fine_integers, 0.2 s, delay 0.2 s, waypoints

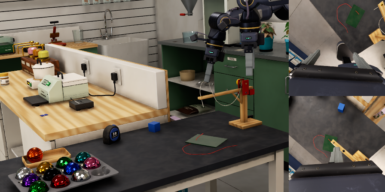R 605 61 226, 23 11 -97, 0 -99 -12, 0. L 429 272 303, 0 0 -100, 0 -100 0, 110. Camera 342 1729 575, 29 -93 -23, -96 -28 -7
60479,6061,22550,-30053,177,-3576,0,42920,27176,30297,31403,8,-30,11000

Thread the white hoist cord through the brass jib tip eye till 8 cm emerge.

60984,6585,19512,-30027,122,-3453,12,42937,27142,30288,31411,7,-16,11000
